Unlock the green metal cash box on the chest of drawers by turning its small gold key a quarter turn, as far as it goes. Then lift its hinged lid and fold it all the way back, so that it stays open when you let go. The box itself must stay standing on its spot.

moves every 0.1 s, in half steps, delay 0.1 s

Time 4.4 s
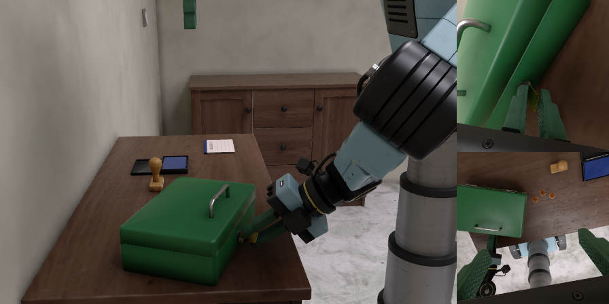C517 R482511490500600499495501600110e518465555 L507601441423562517563578500015e547523372

L504502502466530506500
L502502502482518503503e502498498
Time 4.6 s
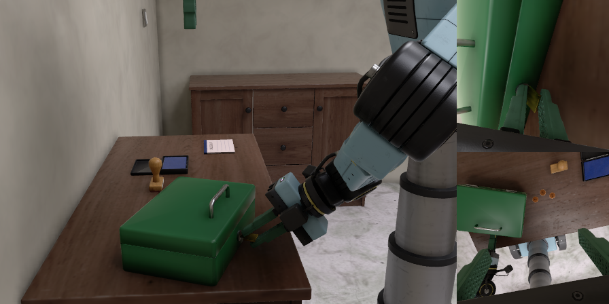C517 R482511490500600499495501600110e518465555 L508601442424562518557578476014e546523372

L498502500498502498500
L498500500516486493500
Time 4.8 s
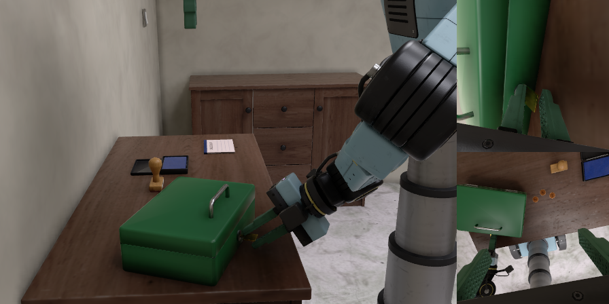C517 R482511490500600499495501600110e518464555 L508601442424562519557578473018e547523371

L500500500545462486500
L500500500569442483497
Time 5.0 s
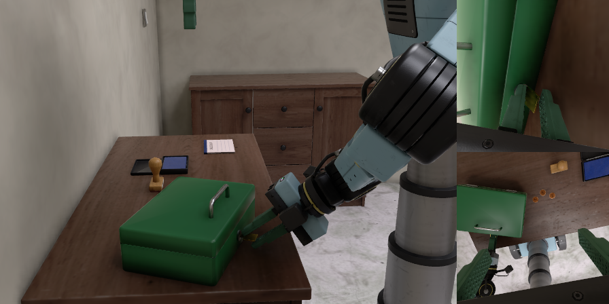C517 R481511490500600499495501600110e518464555 L508601442425563518561578485018e548524371

L502500500581434480500e547532482
L502500498583432478500
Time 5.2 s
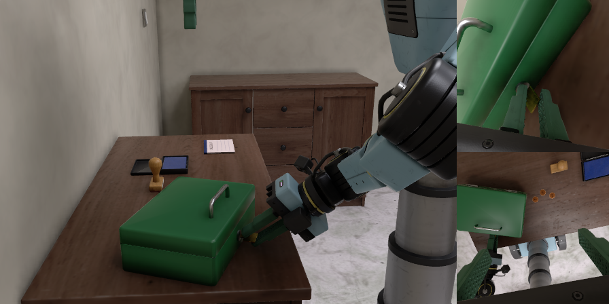C517 R482511490500600499495501600110e518464555 L508601442424563518565572522016e553528369

L500500500583432480497
L500500500579436482500e540528492
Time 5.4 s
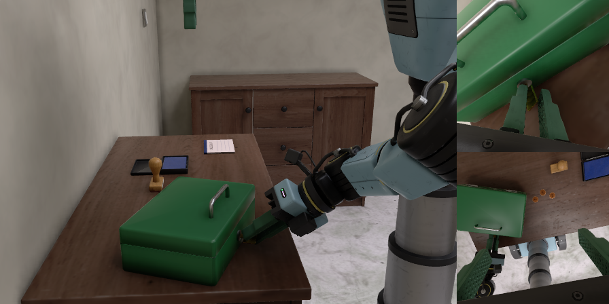C517 R482511490500600499495501600110e518464555 L507601442424563518557549566013e560533367

L502502500563450485500
L502500500543464488500
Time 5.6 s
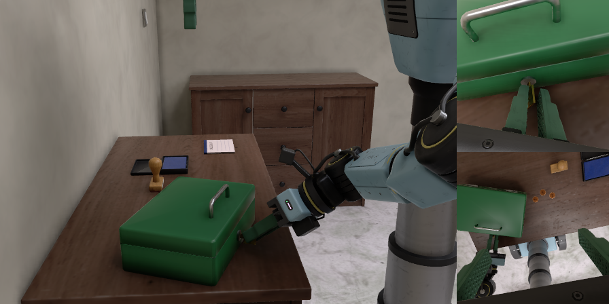C517 R482511490500600499495501600110e518465555 L508601442424563518546531583013e562534366

L500500500522482493500
L502498500510492498511
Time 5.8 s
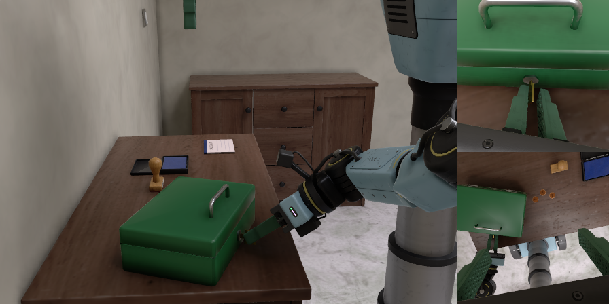C517 R482511490500600499495501600110e518465555 L508601442425563518537517591013e565536366

L512490499
L522476497498504500520
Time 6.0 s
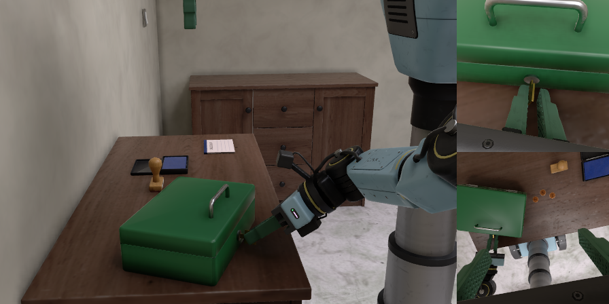C517 R482511490500600499495501600110e518465555 L508601442424563518535516592019e565536366

L530462495482518501500
L530456495466534500528
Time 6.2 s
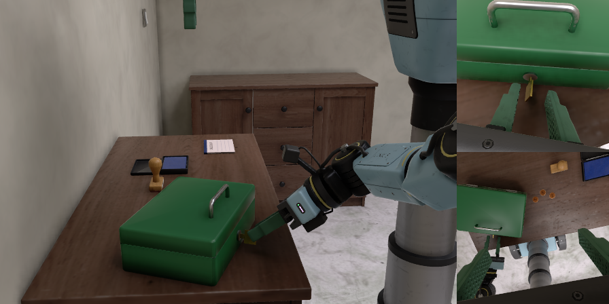C517 R482511490500600499495501600110e518465555 L511597441425563519538518591033e567535364

L520464499450550500500e467450482
L508474502440562501536e450444494
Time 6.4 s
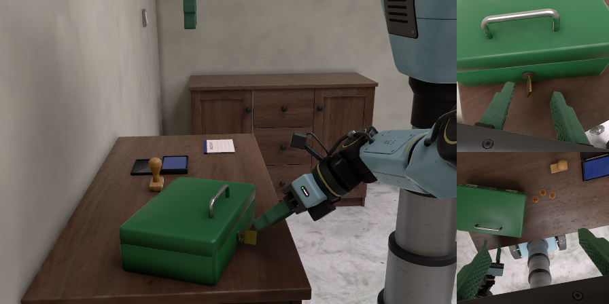C517 R482511490500600499495501600110e518465555 L514592441428566520551531580054e566531362

L498480504436566501500e444446503
L492484504436564501513e441448511
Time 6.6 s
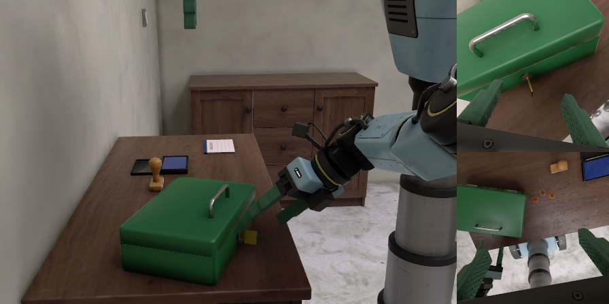C517 R482511490500600499495501600110e518464555 L515590441433571521568547556081e560525361

L486486503436564501500e435446521
L480486505440562501500
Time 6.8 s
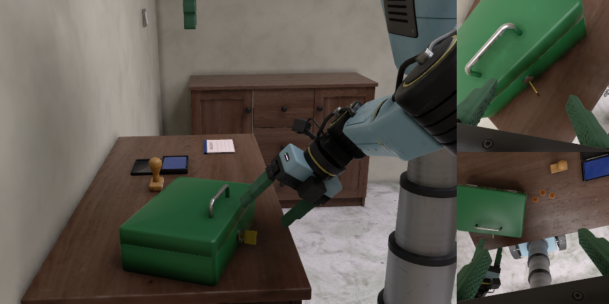C517 R482511490500600499495501600110e518464555 L514588442438576519578558525088e554520362

L476488507452548500500
L474488507468532500500
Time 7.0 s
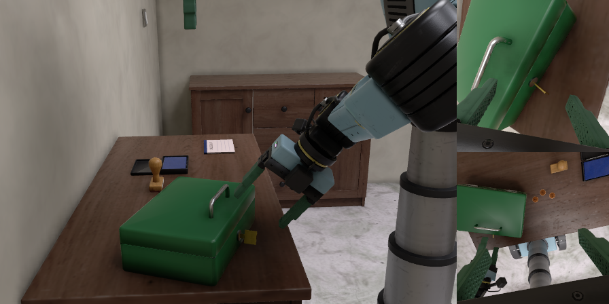C517 R482511490500600499495501600110e518465555 L511587442441579517580560495088e547514365

L484494503484514501500
L494498500496504500500
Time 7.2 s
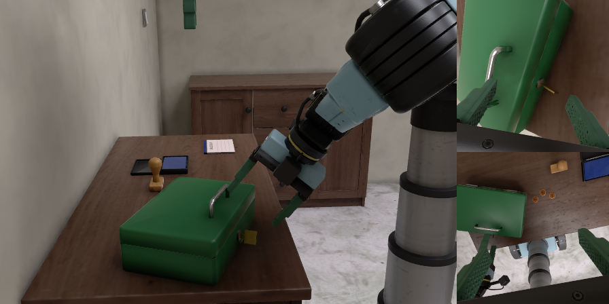C517 R482511490500600499495501600110e518465555 L509585443443581514579559481088e543510368

hold
hold
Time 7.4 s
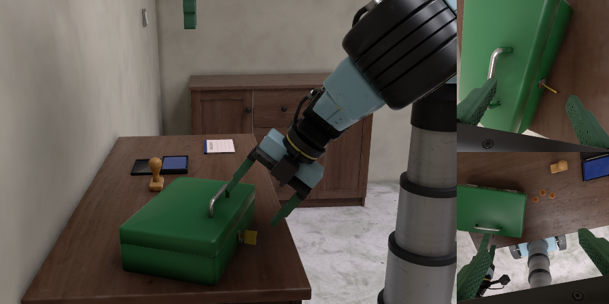C517 R482511490500600499495501600110e518465555 L508586443443581514579559481088e542509368

L492512498500506500500
L486526493500510500500
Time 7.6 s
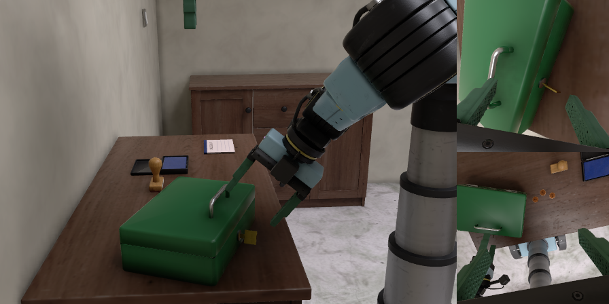C517 R482511490500600499495501600110e518465555 L508586443443581515578559479088e542509368

L484530495500510500500
L486526499
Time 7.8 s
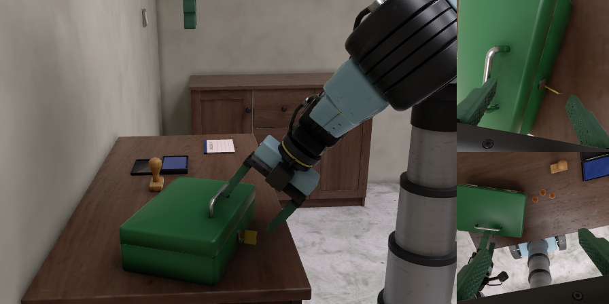C517 R482511490500600499495501600110e518465555 L506589442444581517578559477088e543509367

L488516501
L492508502
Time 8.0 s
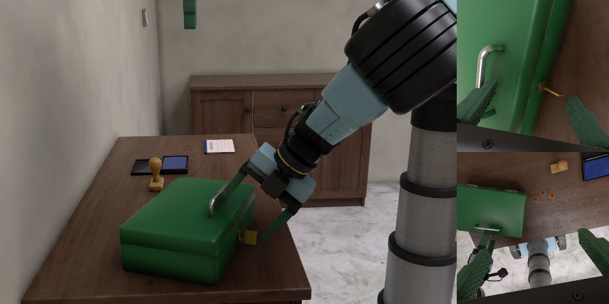C517 R482511490500600499495501600110e518465555 L505592442444581518577559476088e543510368

L494496502498500496500
L494484502498500494500
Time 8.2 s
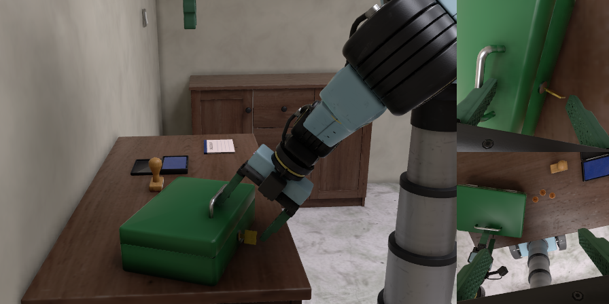C517 R482511490500600499495501600110e518465555 L504592442444581517578558476088e542511368

L488474505500500500500
L480472507503500510500e498490498
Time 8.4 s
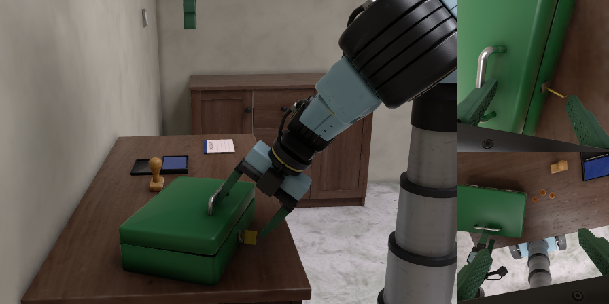C517 R482511490500600499495501600110e518465555 L504590442446583517579556475087e541509369

L478478507507500520500e504502496
L480486507507500524500e510516495
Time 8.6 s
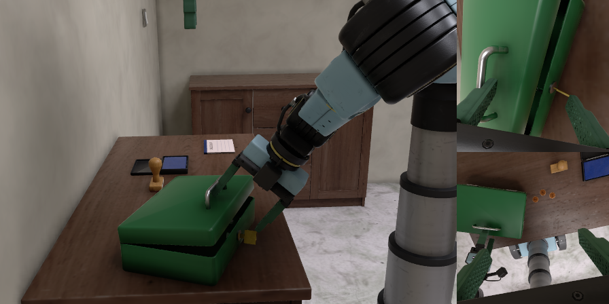C517 R482511490500600499495501600110e518464555 L501587443440578519574563477087e541508368

L490496505505500518500
L498504506503500512500
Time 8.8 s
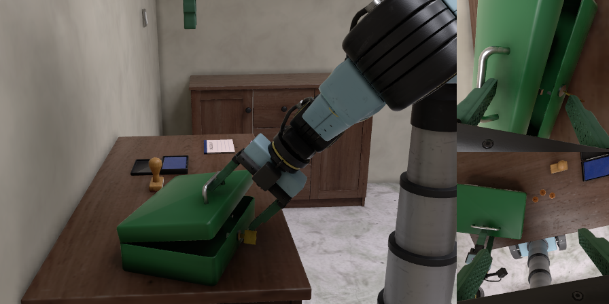C517 R482511490500600499495501600110e518465555 L500587444435573520570568478087e543511368

L502506510503502510500
L505508516504502508500
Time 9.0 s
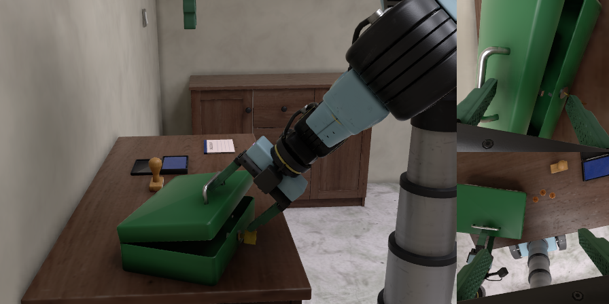C517 R482511490500600499495501600110e518465555 L500587444433571521568570479087e543512368

L505510516504500508500
L503514514504500508500
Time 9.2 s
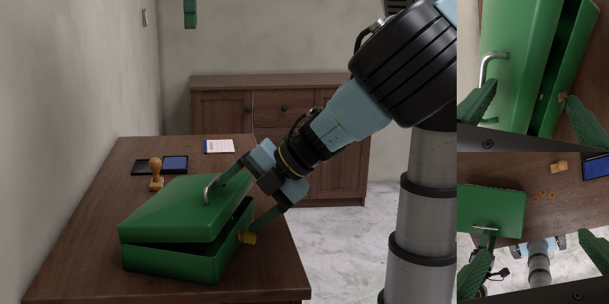C517 R482511490500600499495501600110e518465555 L501588446430568522565573480087e544515369

L504512508502502508500
L504510506502502508500
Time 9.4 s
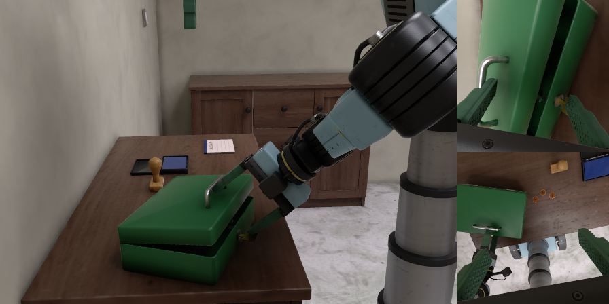C517 R482511490500600499495501600110e518465555 L501589446429566522564575480087e544516369

hold
hold
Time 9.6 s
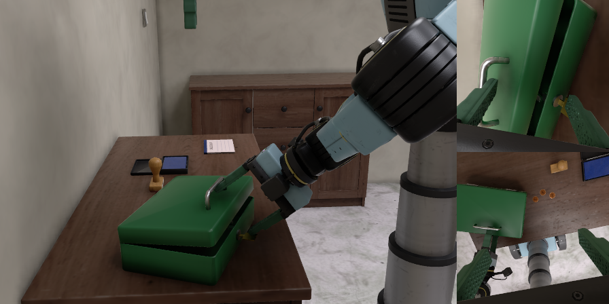C517 R482511490500600499495501600110e518465555 L501589446427564523561577480086e545518369

hold
L500502506500500496500
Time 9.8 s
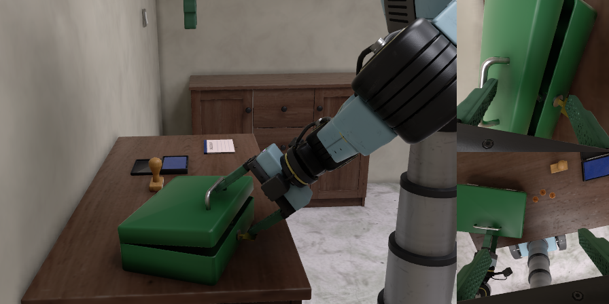C517 R482511490500600499495501600110e518465555 L501589446427564523561576480086e545518369

L498494508500500494500
L496484510500502492500
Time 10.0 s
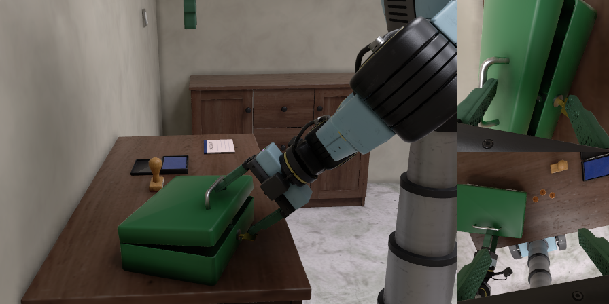C517 R482511490500600499495501600110e518465555 L501589447428566522563575480087e545518370

L492474508498502490500
L492470506497500488500
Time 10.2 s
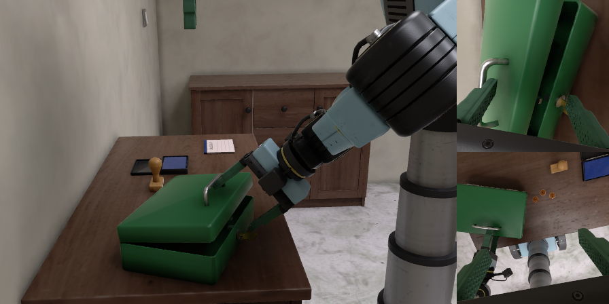C517 R482511490500600499495501600110e518465555 L500587447431569522566573480087e543515370

L488468507495500488496
L479464513496502492500
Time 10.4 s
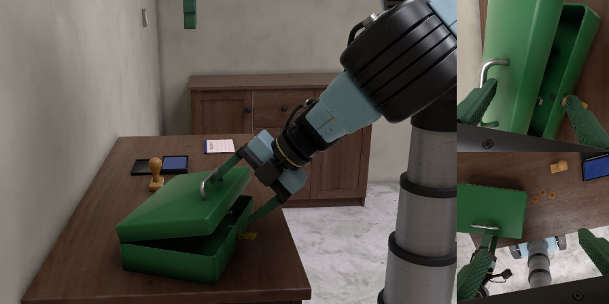C517 R482511490500600499495501600110e518465555 L499583448434573520569569479083e541511370

L469458518498502494485
L457450520e471454519
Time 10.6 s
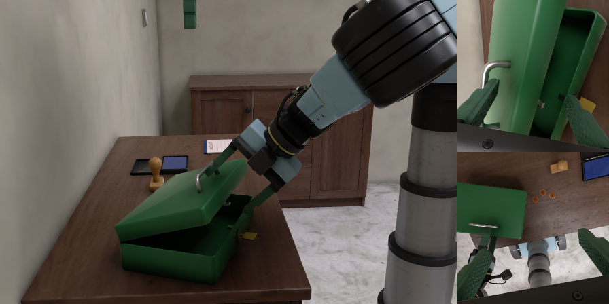C517 R482511490500600499495501600110e518465555 L497580449436574520570568478076e540509371

L451442522500500500483e473454519
L457442518
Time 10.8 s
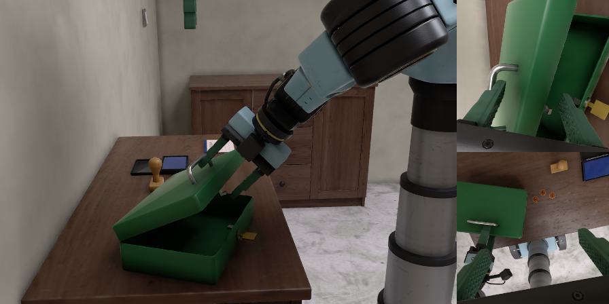C517 R482511490500600499495501600110e518465555 L492575451436575520571567478060e537505373

L465446512500502502489
L465450510
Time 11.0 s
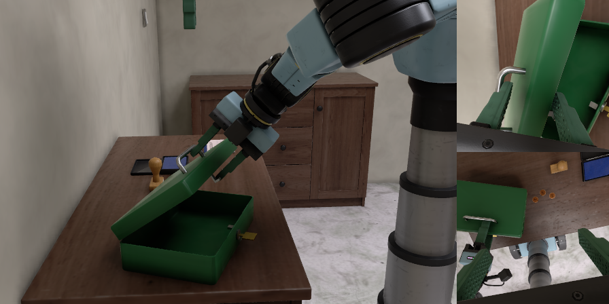C517 R481511490500600499495501600110e518464555 L488569453437575520571567478044e535501374

L459456512500500500496
L451462516
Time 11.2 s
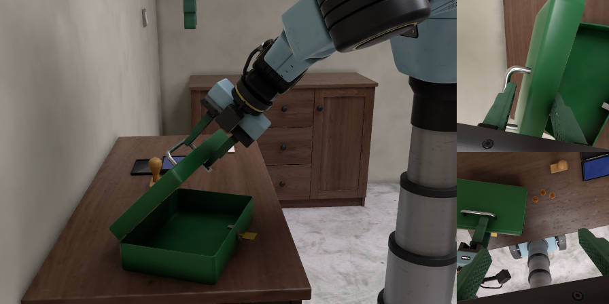C517 R482511490500600499495501600110e518464555 L483562455436574521571567478038e533495376

L445466517498500498500
L443472517
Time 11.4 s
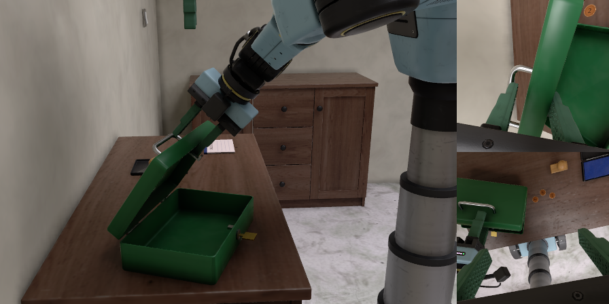C517 R482511490500600499495501600110e518464555 L478560456437575520571567478038e532494377

L441476517498500498496
L443482517e482480531
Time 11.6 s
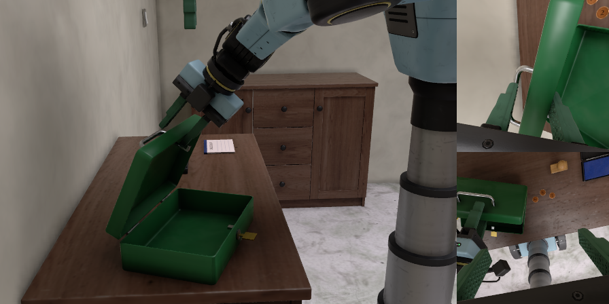C517 R482511490500600499495501600110e518464555 L470556459438576520572565477034e529490382

L449488517500500498500e482486535
L457494514e487490527
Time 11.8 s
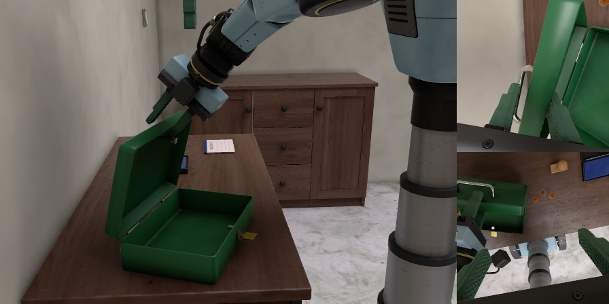C517 R482511490500600499495501600110e518464555 L466555460438576520572565477034e528489384

L465500510
L474506509
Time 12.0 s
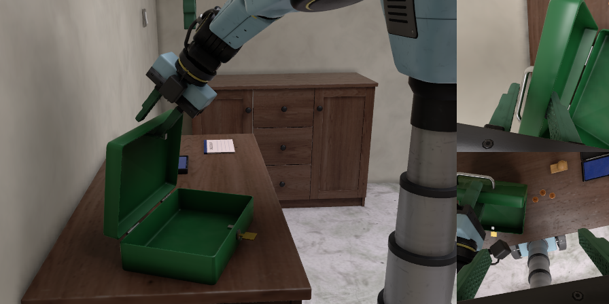C517 R482512490500600499495501600110e518465555 L461555461438576520573565477034e526488387

L478510507
L480514505
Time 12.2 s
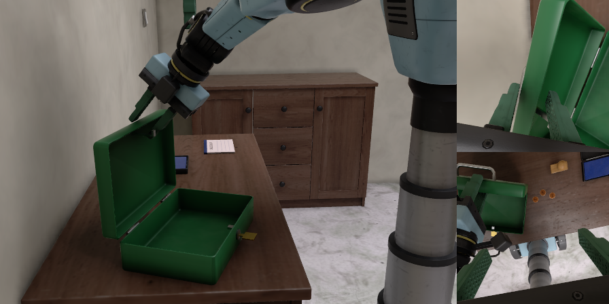C517 R482511490500600499495501600110e518465555 L458555462438576520573565477034e525488389

L482514505500500498503
L484514505
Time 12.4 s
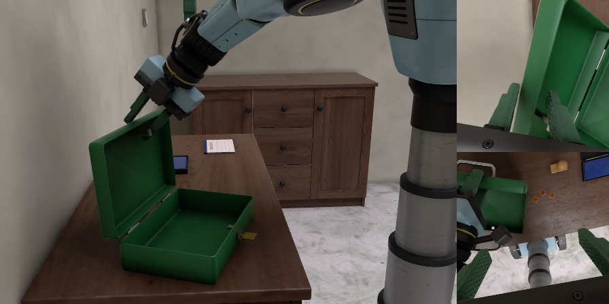C517 R482511490500600499495501600110e518465555 L456556463438576520573565477038e524490392

L484512505
L486510505498500500500
